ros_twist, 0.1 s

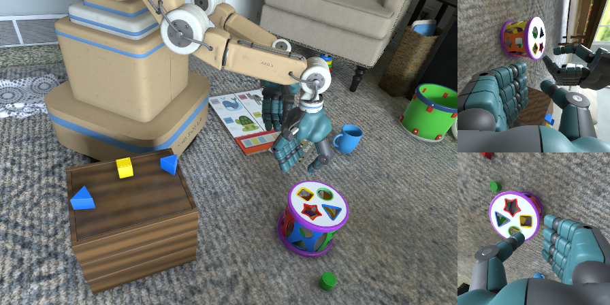R 704 -178 276, 16 -5 -99, -93 32 -17, 39, tips 0 -34 180, 43 31 183, 14 31 183, -14 31 183, -43 31 183. L 604 -23 285, 37 -78 -50, 22 -45 86, 28, tips 0 29 180, 43 -25 183, 14 -25 183, -14 -25 183, -43 -25 183. Camera 684 -883 882, -21 71 -67, 92 37 10

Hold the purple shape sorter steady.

right_twist: {linear: {x: 0.000, y: 0.000, z: 0.000}, angular: {x: 0.00, y: 0.00, z: 0.00}}
right_gripper: {position: 0.040}
right_thumb: {thumb_x: 0.000, thumb_y: 0.000, thumb_z: 0.000}
right_index: {index_x: 0.000, index_y: 0.000, index_z: 0.000}
right_middle: {middle_x: 0.000, middle_y: 0.000, middle_z: 0.000}
right_ring: {ring_x: 0.000, ring_y: 0.000, ring_z: 0.000}
right_little: {little_x: 0.000, little_y: 0.000, little_z: 0.000}
left_twist: {linear: {x: 0.031, y: -0.019, z: -0.007}, angular: {x: -0.03, y: 0.01, z: -0.14}}
left_gripper: {position: 0.028}
left_thumb: {thumb_x: 0.000, thumb_y: 0.000, thumb_z: 0.000}
left_index: {index_x: 0.000, index_y: 0.000, index_z: 0.000}
left_middle: {middle_x: 0.000, middle_y: 0.000, middle_z: 0.000}
left_ring: {ring_x: 0.000, ring_y: 0.000, ring_z: 0.000}
left_little: {little_x: 0.000, little_y: 0.000, little_z: 0.000}
